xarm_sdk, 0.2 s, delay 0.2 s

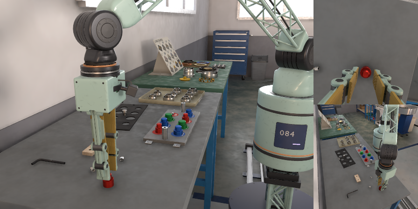R 841 -520 856, 0 0 -100, 100 9 0, 38. Base. Camera 1432 -188 1218, -91 -30 -29, -31 95 -1
arm.set_servo_cartesian([841.4, -519.6, 856.3, -179.9, -0.1, 95.1])
arm.set_gripper_position(183)
base.move(0.0, 0.0, 0.0)

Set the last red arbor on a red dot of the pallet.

arm.set_servo_cartesian([841.4, -519.6, 845.3, -180.0, -0.1, 95.1])
base.move(0.1, 0.0, 0.0)
